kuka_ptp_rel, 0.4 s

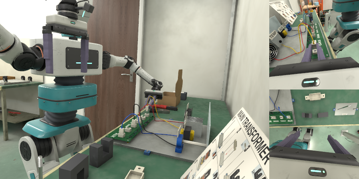R joints 148 52 -110 120 -47 97 -116, 304 -215 330, 0 0 -100, 0 -100 0, 128. L joints 80 99 -117 79 -19 85 -127, 278 438 79, 15 -88 -44, -98 -17 0, 20. Torso joints 355. Base. Camera 830 -628 364, -52 84 -15, 85 53 4

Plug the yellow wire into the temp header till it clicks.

L: PTP_REL {A1 -0.87, A2 -1.48, A3 -1.70, A4 -1.23, A5 1.50, A6 -0.76, A7 -2.23}
L: GRIP(0.0)
